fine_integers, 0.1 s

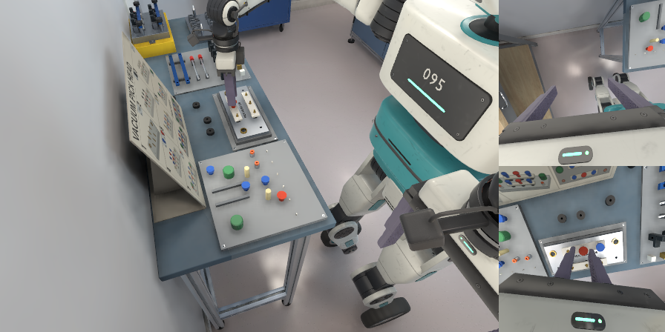R 422 -397 78, 0 0 -100, -35 -94 0, 33. L 340 274 249, 0 0 -100, 0 -100 0, 128. Base. Camera 568 323 653, -16 -60 -78, -95 30 -4
42231,-39684,7763,-30920,5504,19,3304,33953,27449,24947,31414,8,13,12800,0,0,0

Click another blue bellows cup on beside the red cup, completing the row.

44330,-36390,9164,-30932,5501,27,3304,33943,27453,24923,31411,7,13,12800,-23,2,-1
